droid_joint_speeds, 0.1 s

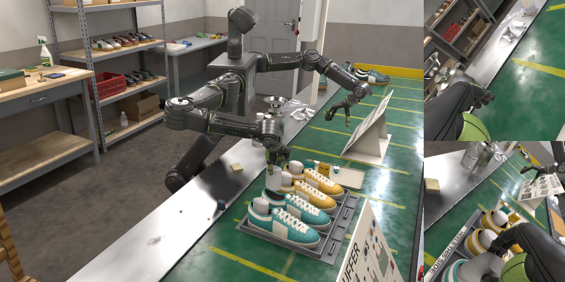R joints 84 109 -95 123 122 -64 -73, 257 -368 194, 2 1 -100, 25 97 1, 28, tips 15 25 124, 23 68 125, 6 69 125, -10 43 56, -22 42 51. L joints 95 23 -126 55 107 -102 165, 517 305 143, -3 -2 -100, 76 -65 -1, 94, tips 15 7 124, 21 -101 126, 4 -101 125, -13 -102 121, -28 -99 105. Torso joints 427. Base. Camera 356 -1493 837, -26 87 -43, 96 28 -1

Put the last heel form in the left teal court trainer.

[-0.17, -0.14, -0.35, -0.12, -0.09, 0.46, -0.28, 0.86, 0.000, 0.000, 0.000, 0.000, 0.000, 0.000, 0.000, 0.000, 0.000, 0.000, 0.000, 0.000, 0.000, 0.000, 0.000, 0.00, 0.00, 0.00, 0.00, 0.00, 0.00, 0.00, 0.02, 0.000, 0.000, 0.000, 0.000, 0.000, 0.000, 0.000, 0.000, 0.000, 0.000, 0.000, 0.000, 0.000, 0.000, 0.000, 0.000, 0.000, 0.000, 0.00]
